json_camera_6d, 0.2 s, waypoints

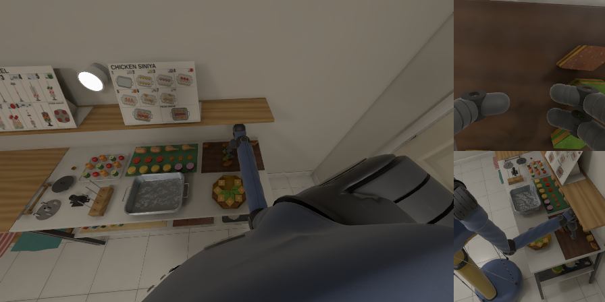R 73 32 1128, -1 63 78, -100 2 -3, 43, tips 0 -33 159, 15 32 160, -15 32 160. Base. Head -29 52. Camera 949, 0 -62 -79
{"arm": {"position": [0.073, 0.032, 1.128], "rotation": [0.039, 0.776, -0.629, -0.999, 0.025, -0.031], "gripper": 0.043, "thumb": [0.000, -0.033, 0.159], "index": [0.015, 0.032, 0.160], "middle": [-0.015, 0.032, 0.160]}, "base": [0.000, 0.000, 0.000], "head": [-0.500, 0.900]}

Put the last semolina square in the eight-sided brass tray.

{"arm": {"position": [0.097, -0.004, 1.156], "rotation": [0.043, 0.784, -0.619, -0.999, 0.035, -0.025], "gripper": 0.043, "thumb": [0.000, -0.034, 0.159], "index": [0.015, 0.032, 0.160], "middle": [-0.015, 0.032, 0.160]}, "base": [0.000, 0.000, 0.000], "head": [-0.498, 0.900]}
